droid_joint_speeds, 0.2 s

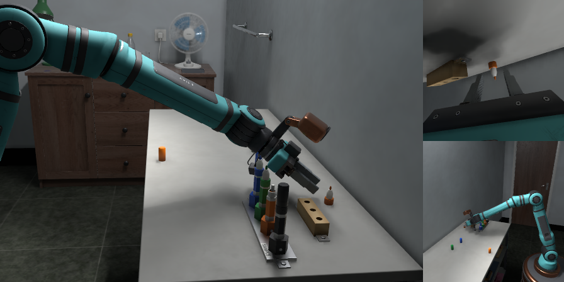R joints -4 16 102 -69 33 90, 928 -56 47, 67 -47 -57, 57 82 0, 44. Camera 379 -904 478, 30 90 -32, 95 -30 3

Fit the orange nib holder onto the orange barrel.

[0.08, 0.16, -0.09, -0.09, -0.09, 0.06, 0.60]
